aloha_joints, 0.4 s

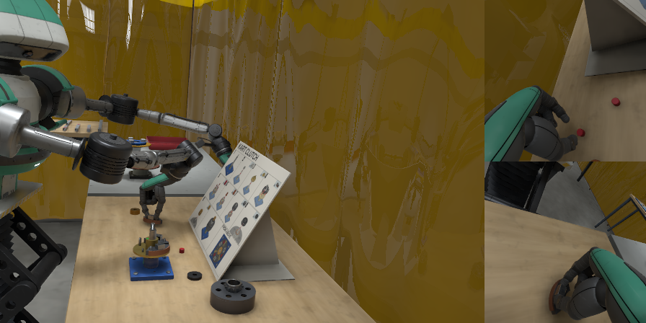R joints 78 -6 -86 58 110 -88 -94, 379 146 895, 0 -1 -100, -92 40 0, 5, tips 15 32 125, 15 60 126, 7 44 68, -10 40 61, -21 40 55. L joints 84 54 -89 59 114 -51 -45, 624 362 914, 0 0 -100, -77 63 0, 11, tips 15 -28 124, 15 -65 125, 6 -44 74, -10 -40 66, -21 -39 60. Torso joints 283. Base. Camera 532 -1151 1337, 8 98 -20, 99 -6 9
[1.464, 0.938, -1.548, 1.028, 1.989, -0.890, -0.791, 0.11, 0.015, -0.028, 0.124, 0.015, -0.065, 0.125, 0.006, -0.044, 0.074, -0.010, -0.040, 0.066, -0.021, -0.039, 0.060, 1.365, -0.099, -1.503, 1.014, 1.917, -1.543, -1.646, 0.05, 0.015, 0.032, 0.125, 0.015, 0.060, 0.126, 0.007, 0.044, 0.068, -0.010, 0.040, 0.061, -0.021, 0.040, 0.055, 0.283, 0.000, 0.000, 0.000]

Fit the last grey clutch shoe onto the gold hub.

[1.464, 0.939, -1.548, 1.029, 1.989, -0.890, -0.790, 0.11, 0.016, -0.028, 0.124, 0.015, -0.065, 0.125, 0.006, -0.043, 0.074, -0.010, -0.040, 0.066, -0.021, -0.040, 0.060, 1.427, 0.173, -1.462, 1.358, 1.972, -1.469, -1.404, 0.00, 0.017, 0.051, 0.119, 0.019, 0.043, 0.120, 0.007, 0.044, 0.064, -0.010, 0.041, 0.057, -0.021, 0.041, 0.053, 0.283, 0.000, 0.000, 0.000]
